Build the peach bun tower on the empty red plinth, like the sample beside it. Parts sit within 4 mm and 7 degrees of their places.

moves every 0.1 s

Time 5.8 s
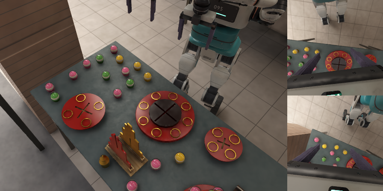C554 R498687517500600500586500449128e505630591 L560686461500600500586500449128e634632461

hold
hold
R499500501500501500500
R497499503499504500500
R494498504498506500500
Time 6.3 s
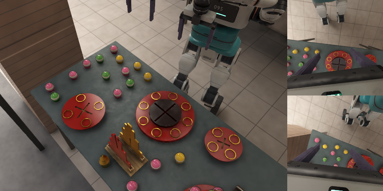C554 R497687518500600499584499445128e505631592 L560686461500600500586500449128e634632461

R493498505497508500500
R492498507497511500500e502503513
R490498509496512500500e503503515
R489497509495514499500e502506517
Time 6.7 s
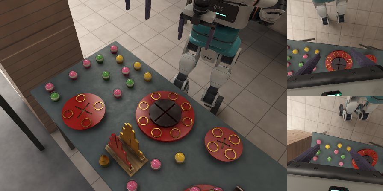C554 R493686522500600493573496432128e506632598 L560686461500600500586500449128e634632461

R488498510495516498500e501509518
R487499511494518498500e500511519
R487500511494519497500e500513520
R487501512494520496500e501514520
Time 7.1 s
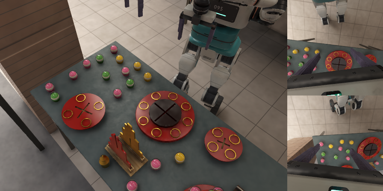C554 R488686526501599485554487417128e506638607 L560686461500600500586500449128e634632461

R487503511493521495500e500517521
R489504509492522494500e499520520
R490506507492522493500
R491507505493522491500
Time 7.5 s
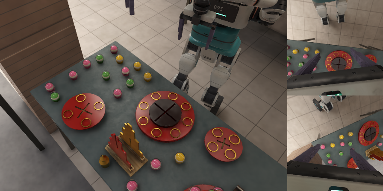C554 R483688530503596472522472406128e506647616 L560686461500600500586500449128e634632461

R493508503493522490500
R495509499492521489500e495527512
R497510495493520488500e492531508
R499511491494520487500e492529504
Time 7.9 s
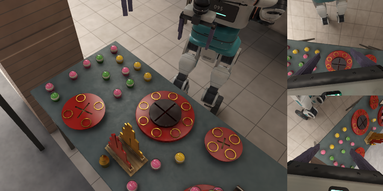C554 R480692530508591459485460410128e503659621 L560686461500600500586500449128e634632461

R501510487494519487500e492527501
R504508483494517487500e491527498
R507507480495516486500e489526493
R509506476497515485500e487524488
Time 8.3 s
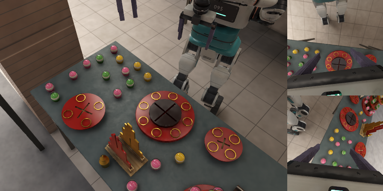C554 R482696521514583447449460424128e499671620 L560686461500600500586500449128e634632461

R511505474498515485500e486519484
R513504473499514486500e486516483
R515502472501514486500e487513480
R515502472502514487500e488509478
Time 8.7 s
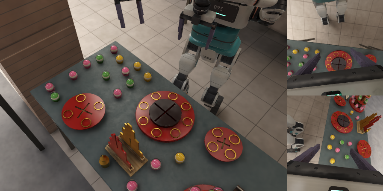C554 R488697508520580443426475438128e493678612 L560686461500600500586500449128e634632461

R516501472503514488500e489505478 Le500499501
R517499473504514489500e491501477
R518497473505515490500e490496474 Le500499501
R518497476506514492500e493492477
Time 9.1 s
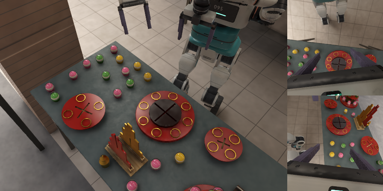C554 R495697498521580444413489452128e488679601 L560686461500600500586500449128e634631461

R516496479505513494500e494490479
R514495481505513496500e495488480
R512495483504513497500e497485481
R510495485504513497500e498485484
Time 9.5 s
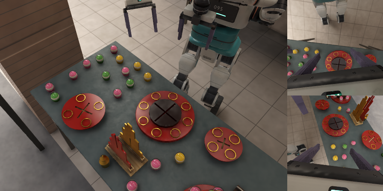C554 R501695489516583447405499470128e486673592 L560686461500600500586500449128e634631461

R509495487503513498500e499485485
R507494489503512499500e500484487
R505494491503511500500e501483489
R503495493502511500500e502484493
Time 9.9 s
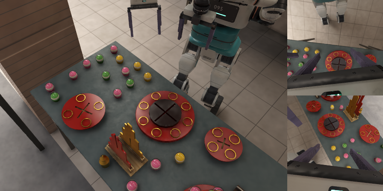C554 R504693484506586449400502491128e486666586 L560686461500600500586500449128e634631461

R503495494501510501500e503484494
R502495495501509501500e503486494
R501496496500508501500e503489495
R499497497500507501500e502491497
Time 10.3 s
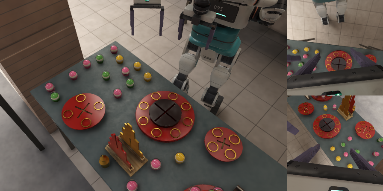C554 R505691482499587450400501504128e487660583 L560686461500600500586500449128e634632461

R499497498500505500500
R500498499500504500500
R500498499
hold
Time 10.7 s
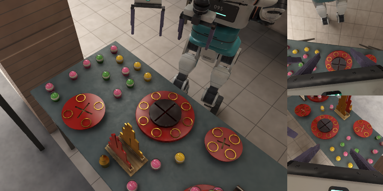C554 R505690481495587450401500510128e488658582 L560686461500600500586500449128e634631461

hold
hold
B503500499
B512500495
B523500491
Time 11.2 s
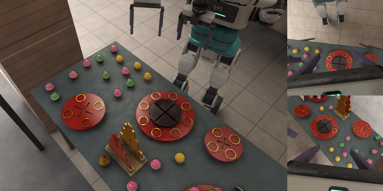C554 R503689480495586450401500511128e487658581 L558686459500600500585500448128e632631459

B535500486
B545499482
B552499479
B558499477
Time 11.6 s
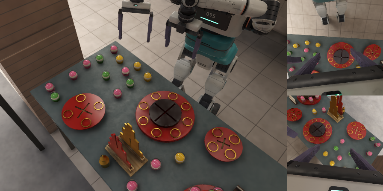C554 R487690469492586450401500517128e478658572 L541686445500600500582500443128e617631443

B562499476
R499501500 B564498475
R499501500500501500500 B563498475
L499500501 B560498476
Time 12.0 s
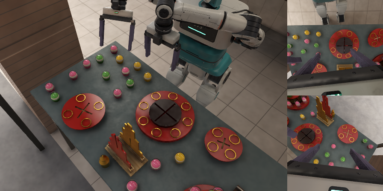C554 R465690455488586451403500525128e464658559 L517686428500600500577500437128e593631420

B556499477
B549499480
B541499484
B531500488
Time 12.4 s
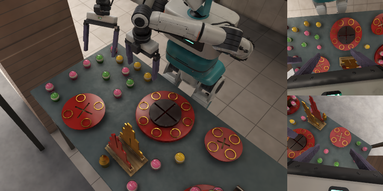C554 R449690447485587452405500530128e453658550 L499686417500600500574500433128e572631403

B520500492
L502499500 B509500496
hold
hold
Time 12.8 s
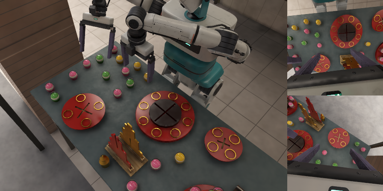C554 R445690446484586452405500532128e450658548 L495686414500600500573500431128e567631399

hold
R500500499
hold
hold
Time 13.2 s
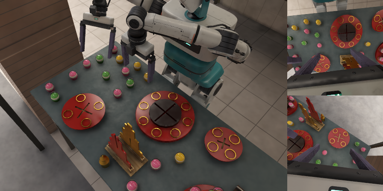C554 R446690446484586452405500532128e450658548 L495686414500600500573500432128e568631399

R488509501499500500500 L504510489500496500500
R475519501498500501500 L509521476500491500460
R463527501497499501500 L513531464500486500460
R455532502496499501460 L516536458500483500460
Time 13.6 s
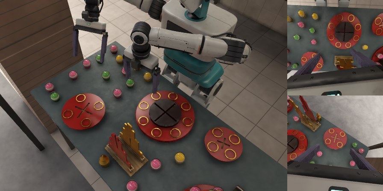C554 R436697446484585450405500531128e450663551 L499694405500600500581500441128e572634392

R452535503496500501460 L517538456499483500500e521512477
R452535503496500502460 L517539455499483500460e520512480
R451535503496500502500 L517539455500483500472e518514481
R451535503495500502500 L517539455500483500500
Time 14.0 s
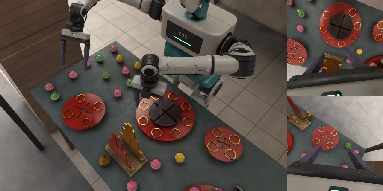C554 R411715447483581444405501530098e449671555 L507714382500600500595500468086e581640382

R451536503495499502461 L516539455499482500500
R451535503496499502500 L515539454499482500500
R452535502496500502500 L513537453499483500500
R452535501495500502500 L510537452500482500500
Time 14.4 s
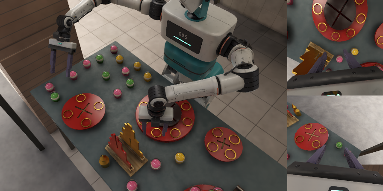C554 R389731449482577439404500529070e448676551 L513731361500600499600500495070e586649375

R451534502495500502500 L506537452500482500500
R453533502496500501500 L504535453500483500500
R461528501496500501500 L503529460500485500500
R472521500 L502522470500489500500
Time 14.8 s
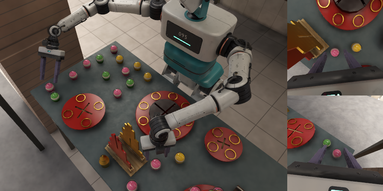C554 R372744450481573434404501528070e444684540 L515745344501600501598499518070e583661371

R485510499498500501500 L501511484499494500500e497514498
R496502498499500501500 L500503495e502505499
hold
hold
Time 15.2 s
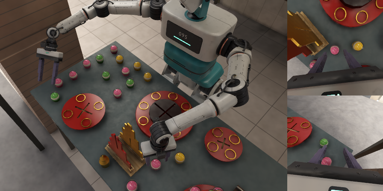C554 R368746450481572433404500528070e444686536 L515748340500600500597500524070e581665371

hold
hold
R514499512
R526501522e509490544
R524510520
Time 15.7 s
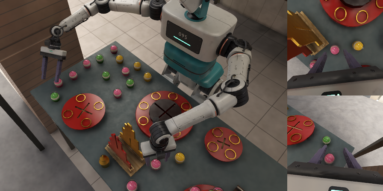C554 R374746455480572433404500528070e446684545 L515748340501600500597499524070e581665371

R516523511
R507532503
R502532499
R500519498
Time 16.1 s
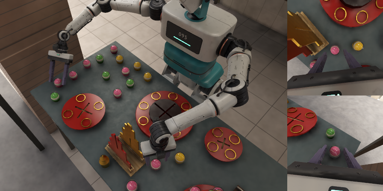C554 R378757458480572433404500528070e447688548 L515747340501600500597500524070e581665371

R500506499
hold
R500500500500500500476
hold
hold
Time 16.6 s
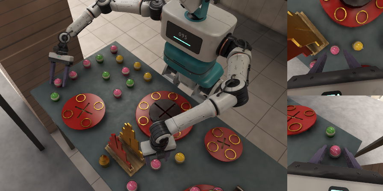C554 R378760457481572433404500528070e447689548 L515748340501600500597500524070e581665371

hold
hold
hold
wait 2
R504489499
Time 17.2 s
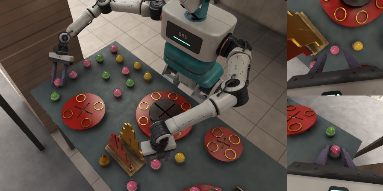C554 R378760457481572433404500528048e447689548 L515748340501600500597500524070e581665371

R511479497500499500500
R530476490500496500500
R549479484500494500500
R558481481499493500500
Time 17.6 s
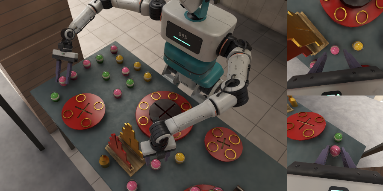C554 R391751453484572432403500523048e449684555 L515748340501600500597499524070e581665371

R560483480499493500500
R561485479499492500500e503493509
R562486478499492499500e502494504
R561487477500492499500e500496499
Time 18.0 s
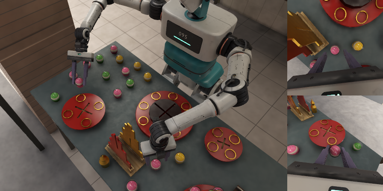C554 R414744445490571430401499514048e451681559 L515747340501600500597499524070e581664371

R561489476500492499500e497497493
R561491476500492499500e495496489
R561494476500492500500e493494484
R561496476500492500500
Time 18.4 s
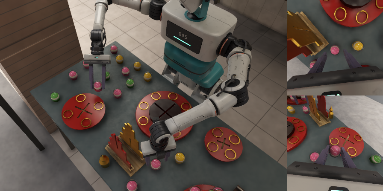C554 R445740433499571430400499501048e449679554 L515748340501600500597499524070e581665371

R561498476500492499500
R562500476500492499500
R562500477500492499500
R562501478500492499500
